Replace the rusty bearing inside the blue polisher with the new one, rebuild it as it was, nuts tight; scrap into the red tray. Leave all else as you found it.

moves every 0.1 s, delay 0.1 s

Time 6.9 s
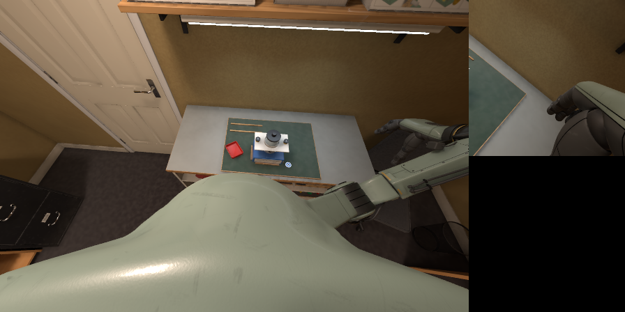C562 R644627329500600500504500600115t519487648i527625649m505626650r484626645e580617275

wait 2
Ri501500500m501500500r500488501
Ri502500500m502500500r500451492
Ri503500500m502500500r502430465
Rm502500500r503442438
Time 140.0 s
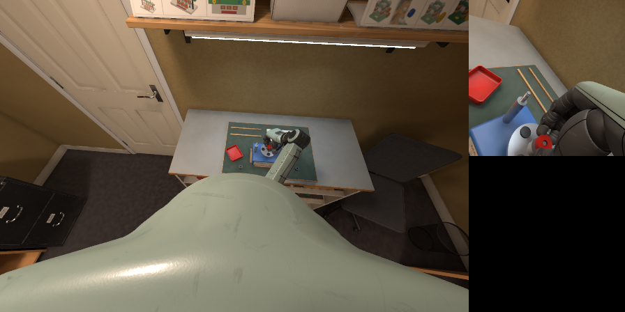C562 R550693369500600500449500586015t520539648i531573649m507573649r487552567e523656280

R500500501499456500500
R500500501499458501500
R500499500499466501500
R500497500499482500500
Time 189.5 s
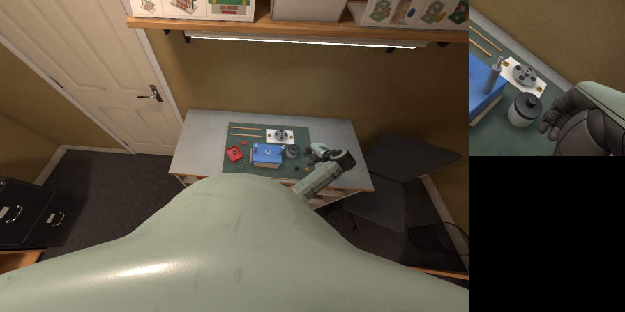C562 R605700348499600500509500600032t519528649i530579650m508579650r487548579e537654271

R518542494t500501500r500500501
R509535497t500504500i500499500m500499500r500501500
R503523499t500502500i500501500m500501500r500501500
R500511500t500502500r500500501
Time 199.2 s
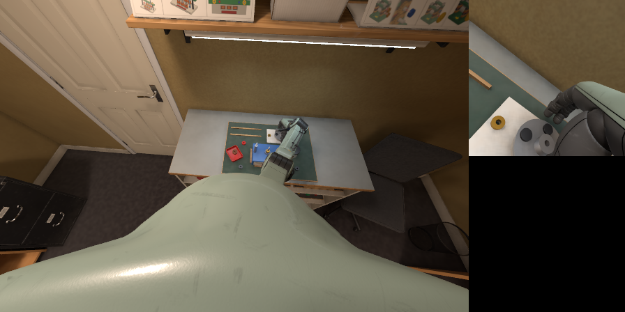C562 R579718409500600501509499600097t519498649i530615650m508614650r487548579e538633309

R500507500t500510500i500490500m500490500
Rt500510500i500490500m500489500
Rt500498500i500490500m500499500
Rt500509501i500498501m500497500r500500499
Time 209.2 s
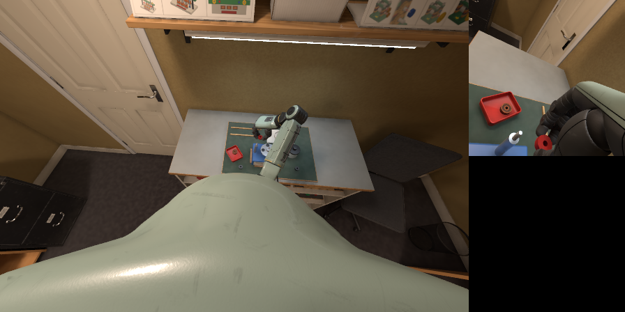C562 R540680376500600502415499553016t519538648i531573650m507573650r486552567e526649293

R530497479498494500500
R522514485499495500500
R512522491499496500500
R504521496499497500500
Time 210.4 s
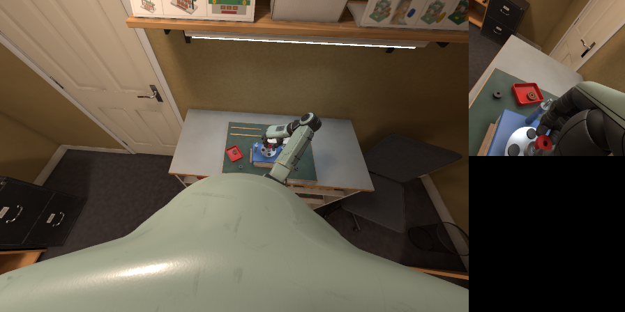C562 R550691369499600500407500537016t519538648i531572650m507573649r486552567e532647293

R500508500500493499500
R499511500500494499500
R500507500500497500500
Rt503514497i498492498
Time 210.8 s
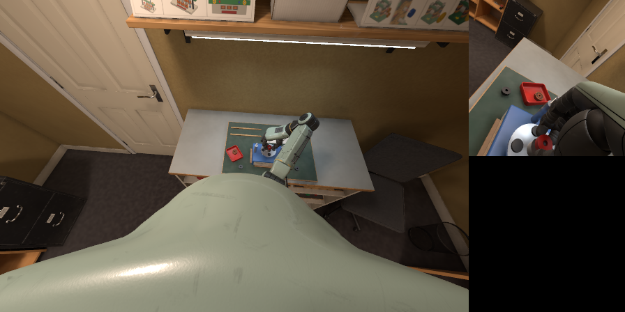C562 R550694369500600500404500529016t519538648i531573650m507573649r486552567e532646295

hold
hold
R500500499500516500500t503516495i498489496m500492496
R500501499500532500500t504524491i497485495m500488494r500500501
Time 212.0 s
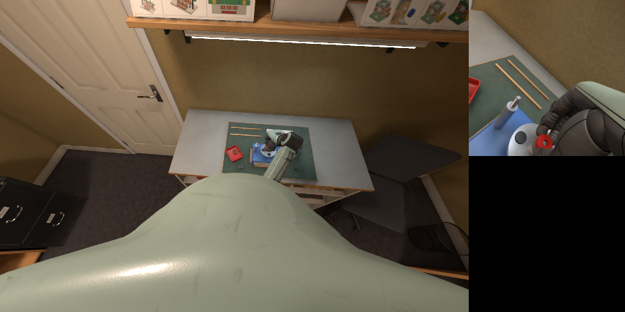C562 R550694369499600500504500600015t520539648i531573650m508573649r486552568e512661268

R499500500500533499500
R500500500500532500500
R500500501500531500500
R500500501500532499500
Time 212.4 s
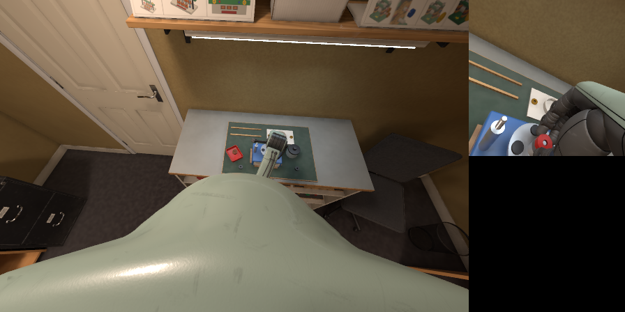C562 R549694369499600500551500586015t520539648i531573650m508573649r486552568e507662265

R500500500500533499500
R500500501500533500500
R500501501500534500500
R500500501500536500500
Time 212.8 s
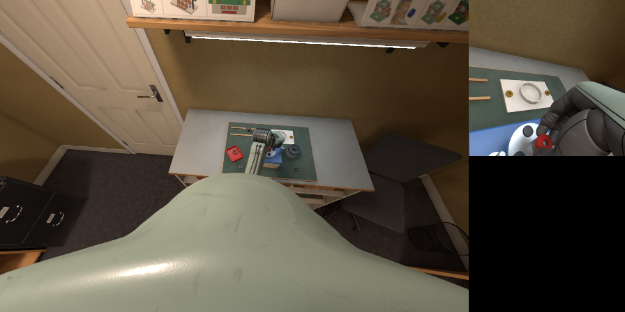C562 R549694369500600501586500550015t520539648i531573650m508573649r486552568e505662270

R500500501499538500500
R501501501499539500500t502522492i498486495m500490496r500500499
R501501501499539500500t501510497i499494498m500495498
R501500501499537500500t501500500i500501500m500501500r500500501
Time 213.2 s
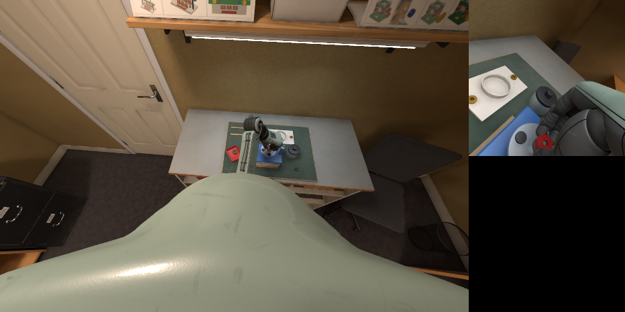C562 R550694369500600501600500494015t519538648i531572650m508573649r486552567e505657284

R500500500499515500500t501500500r500500501
R500500500499485501500t501500500i500501500m500501500
R500500499500466501500t501500500i500501500
R501500499500460500500t501499500i499502500m500502500
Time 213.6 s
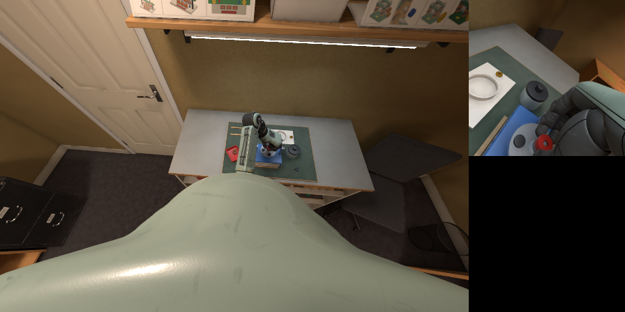C562 R549694369500600500600500504019t520536649i531575650m507575649r486552568e505658282

R500501499500460500500t500498500i499504500m500503500
R500501500500462500500t500498500m500503500
R500501500501463500500t499498499i500501500m500501500
R501500499501465500500t499500500i500501500r500499503
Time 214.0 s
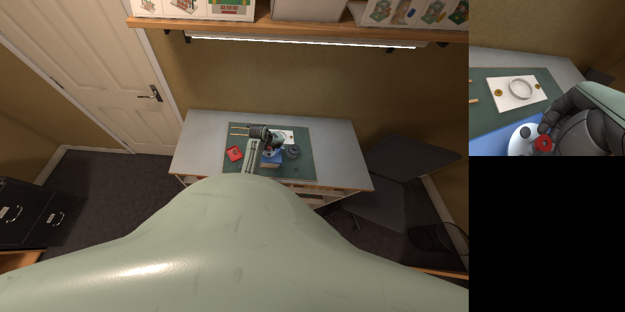C562 R549694369500600499581500558025t521534648i530578650m507578650r486552568e505662269

R501500499501467500500r500498505
R500500499501468501500m501500500r500499506
R500500500501468501500m501501500r500499506
R501500500500468500500r500499506
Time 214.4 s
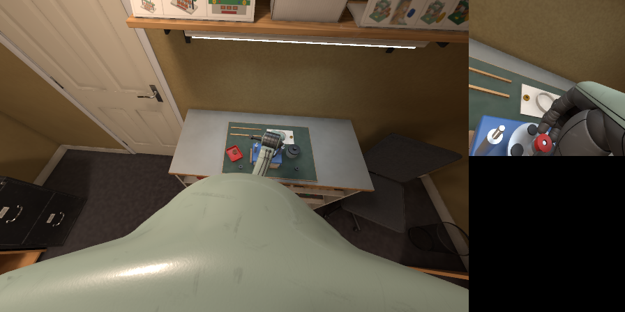C562 R550694369500600500543500590025t520534649i530579650m508578650r487550575e507662265

R501500500500468500500r500498504
R500500500500467501500
R500500500500466501500r500500501
R501500500500465501500r500500501
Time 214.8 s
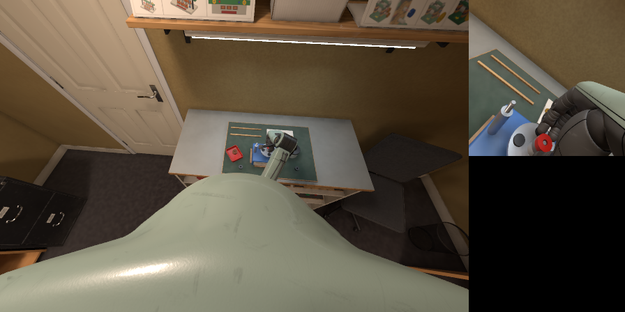C562 R550694369501600500494500600025t520534649i530579650m508579650r487548579e513661269

R501500500500463501500
R500500500500461500500
R500500500500458500500
R500500500499456500500
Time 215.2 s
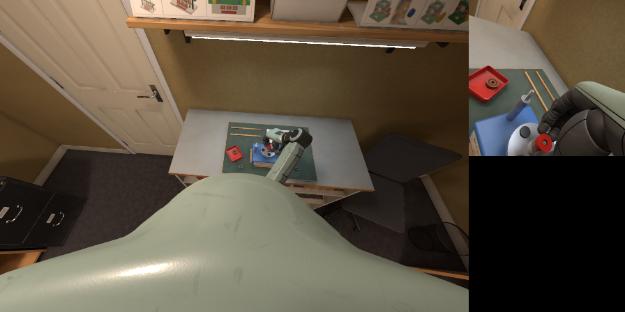C562 R550694369501600501439500579025t520534649i530579650m508579650r487548580e523656280

R501500501499457500500t500503500i500496500m500497500
R501500501499459501500t500505500i500494500m500496500
R500499500499476501500i500494500m500496500
R500499500499507500500t499500500i500498499m499500500
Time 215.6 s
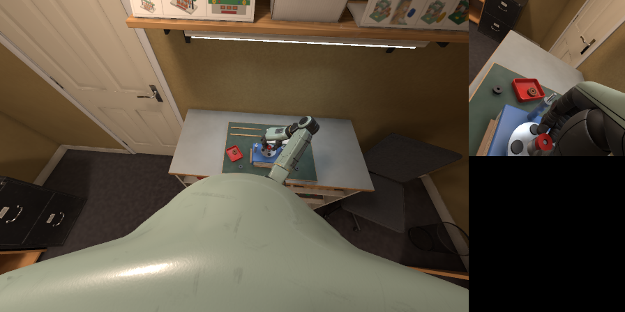C562 R550694369500600501407499536020t520536649i531576651m508576650r487548580e531647292

R499500499499531500500t500509497i499493497m499497498r500500498
R499500498500542500500t502520493i498489496m499492496r500500496
R500499498500544500500t504528490i498486495m500488495
R499499500500543500500t505526491r500500496
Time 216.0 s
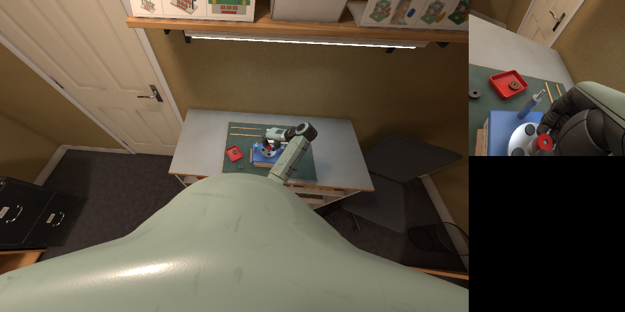C562 R550694369500600500440500580016t518539648i531574650m508575649r487548576e523656280

R499499500501541500500i498486495r500500497
R499499500501539500500t506525491r500500497
R499499500500537499500r500501497
R499499501500535499500t507525491r500501497
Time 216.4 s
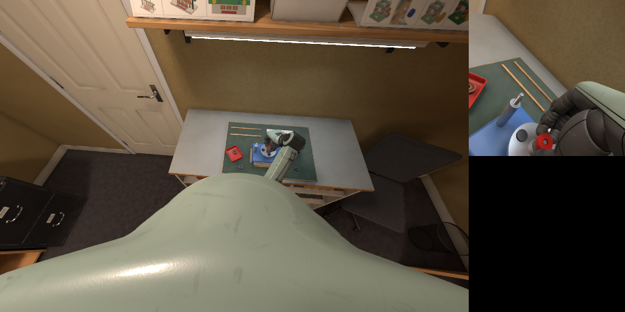C562 R550694369500600500496500600016t518539648i532574649m508574649r487549572e513661269

R500499501501534500500
R500499501501533500500i497487496r500501497
R500499501500532499500
R500499501500532499500
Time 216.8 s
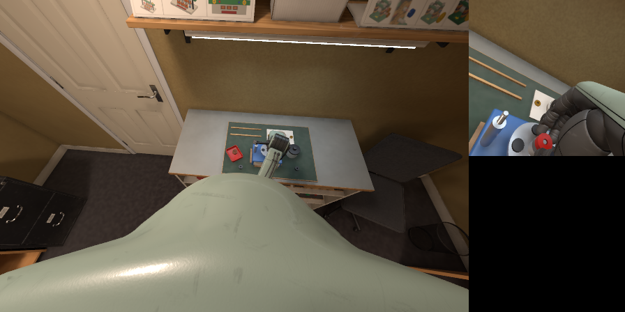C562 R550694369499600500545500589016t519539648i531574650m508574649r487550569e507663265

R500499501500533499500t506526491i497486495r500502499
R500499501500533500500
R500499501499534500500
R500499502499536500500
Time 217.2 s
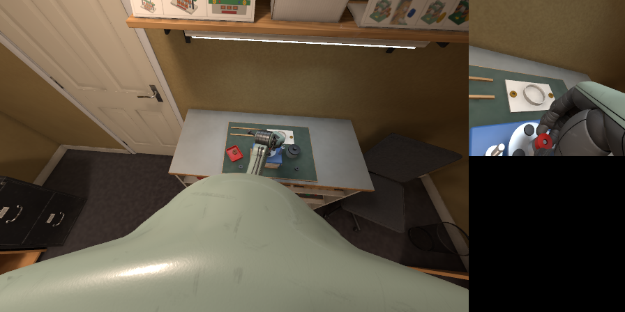C562 R549694369499600501583500556016t519539648i531574650m508574649r487552568e505662269

R500499502499538500500
R501499501499539500500
R501499501499539499500t505517494i498491497m500493497
R501499501499539499500t501504499i500498499m500498499
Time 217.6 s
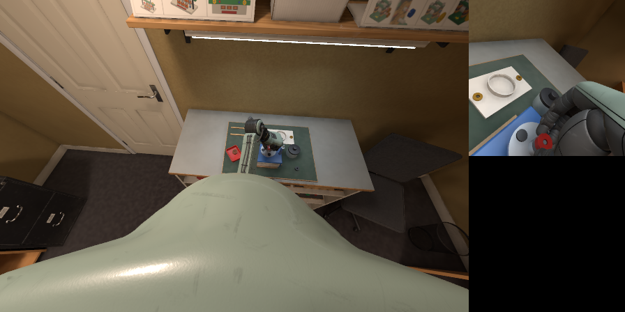C562 R549694369500600501600500502016t519538648i531574650m508574649r487552568e505658281

R501499501499533500500t500499500i500501500m500501500
R501499501499518500500
Rt501500500i500501500m500501500
R500499499499501501500i500502500m500501500
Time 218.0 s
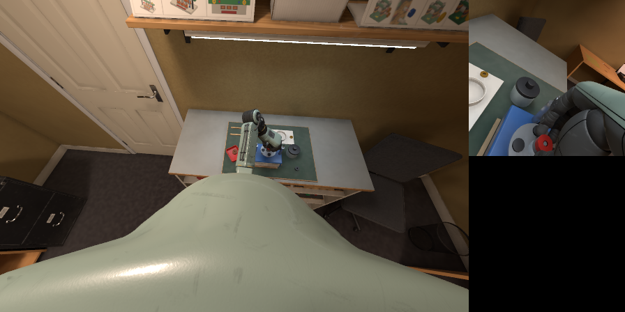C562 R549694369501600501596499471020t518535649i531575650m508575649r487552568e505654290

Rt501499500i500503500m500503500
Rm500502500
R500500500499495500500t501499499m500501500
R500500500500481500500m500499500
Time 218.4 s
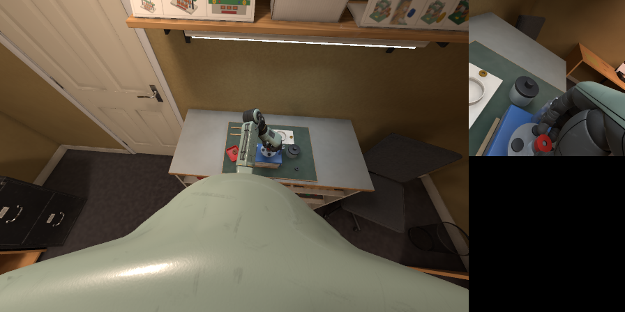C562 R549694369500600500596500474024t519534648i531577650m508578649r487552568e505654290

R500501500500468500500t500501500
R500500498500462500500t500500501r500498504
R500500498501460500500m500501500r500498505
R500500499501461500500m500501500
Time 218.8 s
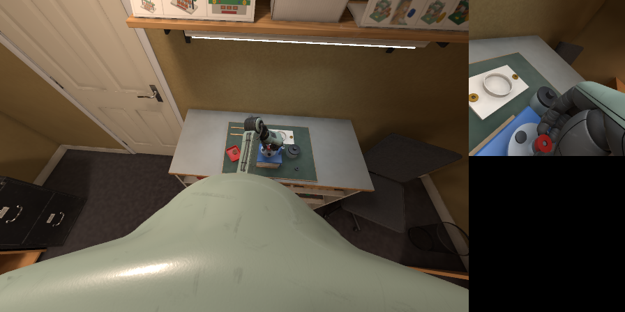C562 R550694369500600500596500527024t519534649i531578650m508577649r487550571e505660276

R500500500501463500500i500501500r500499504
R500500500501464500500m500501501r500499505
R500500499501466500500t500499500r500499505
R500500499501467500500
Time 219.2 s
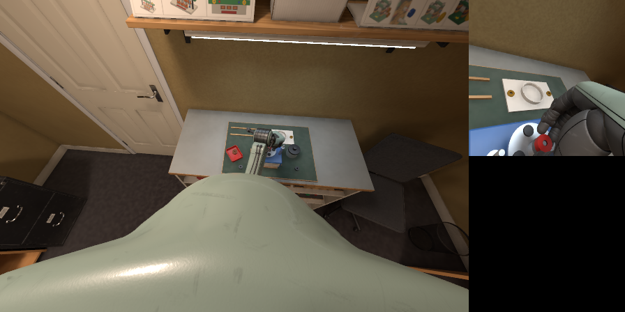C562 R549694369500600500568500573025t519534649i531578650m508578650r487549577e506662266

R501500500501468500500r500500502
R501500500501469500500i499500500
R500500500500468500500r500500501
R500500500500468500500
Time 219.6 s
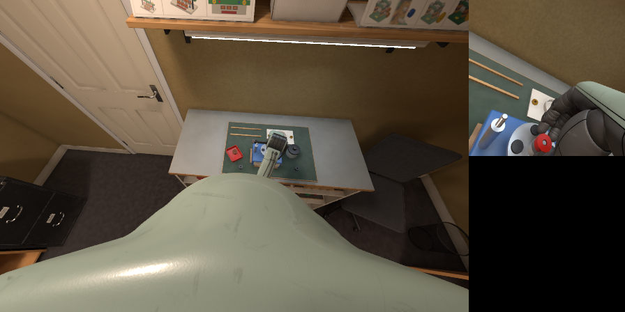C562 R549694369500600500526500597026t519534649i531579650m508578650r487549579e508662266

R501500500500467500500
R501500500500465501500
R501500500500463501500
R501500500500462500500
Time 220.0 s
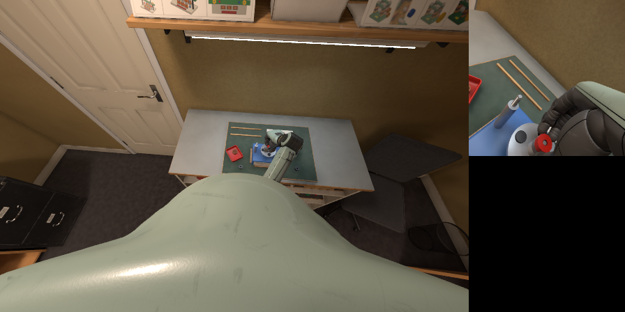C562 R550694369500600501473500596026t519534649i530578650m508578650r487549579e516660272

R500500500499460500500
R500500501499457500500
R501500501499456501500t500502500m500498500
R501500500499458501500t500505500i500496500m500495500
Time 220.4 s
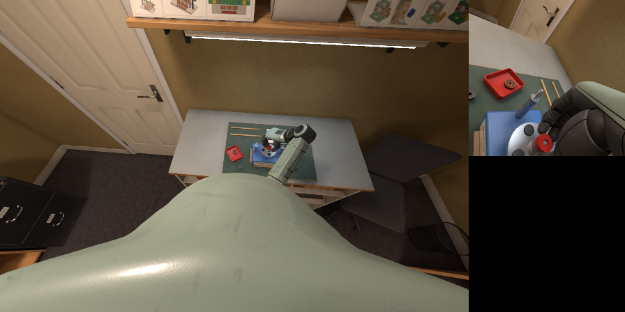C562 R550694369501600501421500561025t519534649i530579650m508578650r487549579e527652286

R500499500499464500500t500505500m500495500
R499499500499491500500t500505500i500501500m500495500
R499500499499521500500t501504499i500498499m500498499
R499500498500538500500t502515495i499492498m500494497r500500498
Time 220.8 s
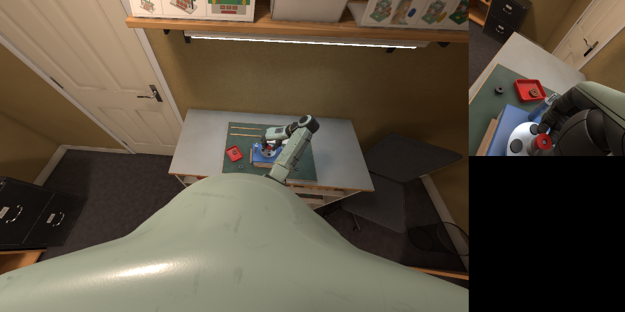C562 R550694369500600500413500549019t518537649i531578650m508574650r487549579e529650289

R499500498500544500500t504524491i498487496m499490494r500500496
R499500499500545501500t505526490i498487496m499488494
R498499499500543500500t505526491i498486496m499487495r500500497
R498499499501540500500r500500497
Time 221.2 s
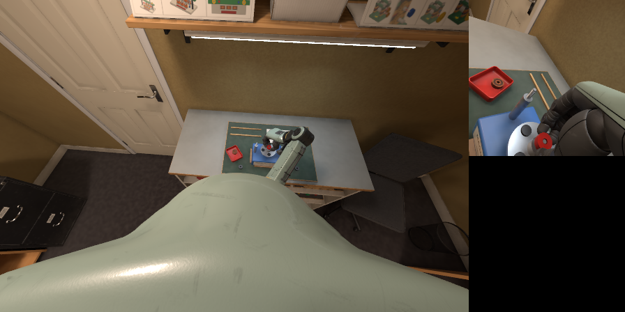C562 R550694369500600499461500592015t518540648i530576650m508573649r487549575e519658275

R498499500501538500500r500500497
R499499500500537500500r500501497
R499500500500535499500t506526490r500501497
R499500501500533499500
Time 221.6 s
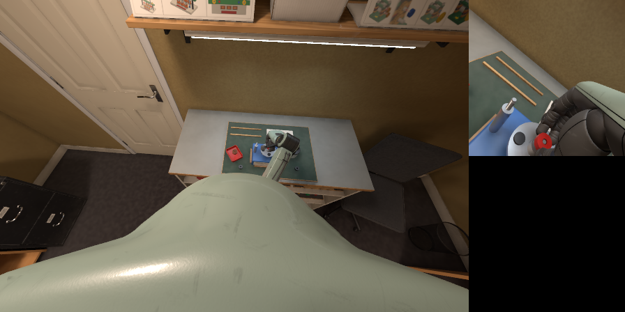C562 R550694369499600500515500599015t518540648i531576650m508572650r487550571e510662267

R499499501500532499500r500501497
R499499501501532499500
R499499501501532500500
R499499501500533500500r500501499
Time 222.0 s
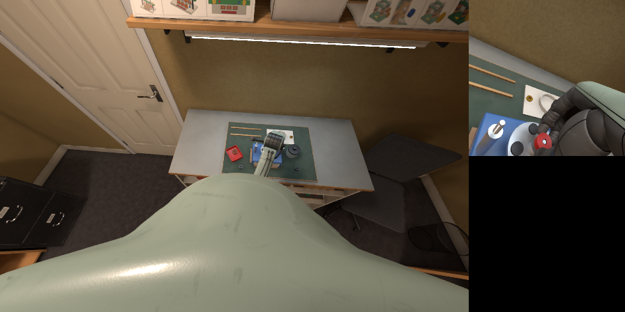C562 R550694369499600501559500581015t518540648i531576650m508572650r487551568e506663265

R499499502499534500500
R499499502500535499500
R500500502500537499500
R500500502500539500500
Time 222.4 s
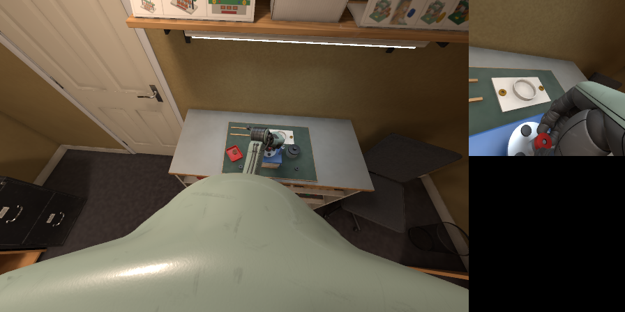C562 R550694369500600501592500540015t518539648i531576650m508572650r487552568e505661272

R500499502499540500500t505525491m500490495
R501499502499540500500t502512497i499494498m500495498
R501499502499538500500t500499500i499500500m499500500
R501499502500518499500i500501500m500501500
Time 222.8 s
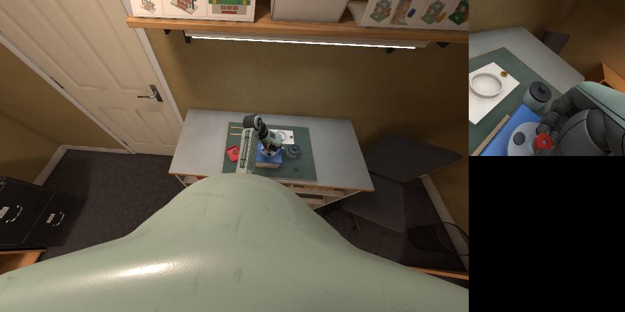C562 R549694369500600501598501482017t518538649i530576650m507572650r487552568e505656287

R501499501500488499500i500501500
R500499500500468500500t502501500i500502500m500501500
R500500499500461500500t501500500i500502500m500501500
R500500499500461500500t500498499i500503500m500503499
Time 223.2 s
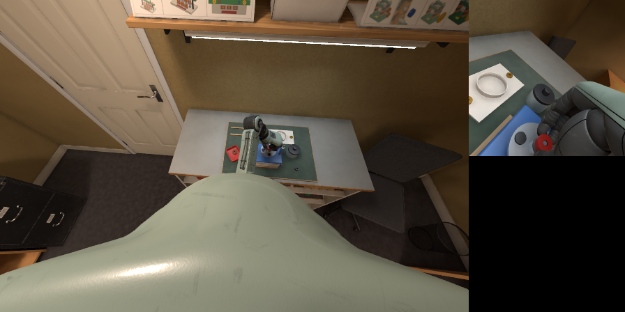C562 R549694369500600500598500518021t519536649i530578650m507574650r487552568e505659278

R501500500501462500500i500501500
R501500501501463500500m500503500
R500500500501465500500i500499500m500501500
R500500499501467500500r500500501
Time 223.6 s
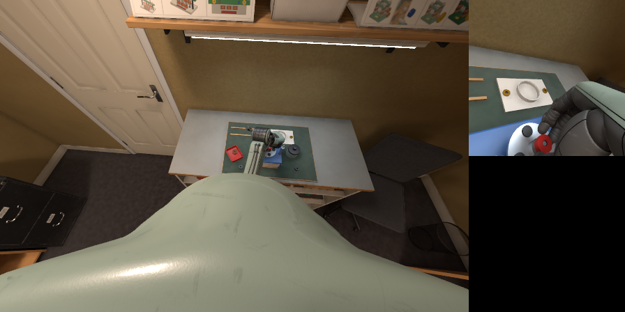C562 R550694369500600500573500568025t519534648i530579650m507577649r487552568e505662267

R500500499501468500500m500501500r500498505
R500500500500469500500t501500501r500499506
R501500500500469500500m501501501r500499506
R501500500500468500500r500499506
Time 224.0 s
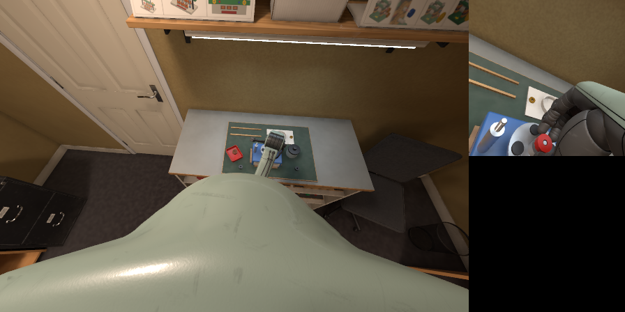C562 R550694369500600500533500594025t519534648i530578650m508578649r487550574e508662265

R501500500500467500500r500498505
R500500500500466501500r500499504
R500500500500465501500
R501501500500463500500
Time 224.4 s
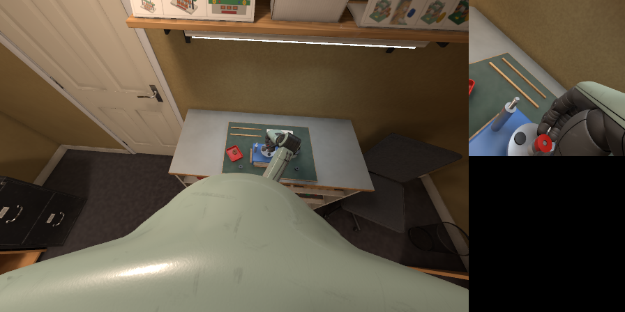C562 R550694369500600500482500598025t519534649i530578650m508579650r487548579e515660271

R501501500500461500500
R501500500499459500500
R500500500499456500500
R500500500499456500500t500503500i500498500m500497500
